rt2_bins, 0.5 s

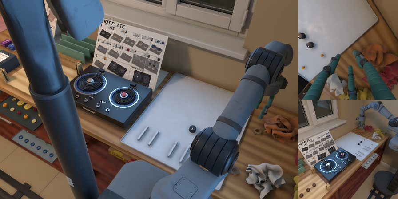R 689 -98 138, 1 1 -100, 100 0 1, 54. Base. Camera -227 -82 982, 62 35 -70, 50 -87 1

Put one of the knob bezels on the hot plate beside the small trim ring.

0 128 128 128 128 128 128 148 128 93 128
